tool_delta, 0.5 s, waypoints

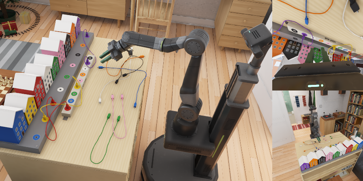R -125 965 1228, -76 65 -5, 29 26 -92, 24. Base. Camera 1962, 5 70 71, 100 -7 0

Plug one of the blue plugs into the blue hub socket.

R581450534498498539500 B500500500
